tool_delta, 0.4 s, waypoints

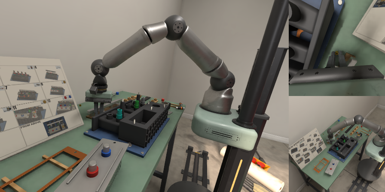R -185 287 626, 0 100 0, -99 0 -12, 10. Base. Camera 311, 3 26 97, 99 -12 0

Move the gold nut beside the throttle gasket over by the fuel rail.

R500499509500500500490 B500500500
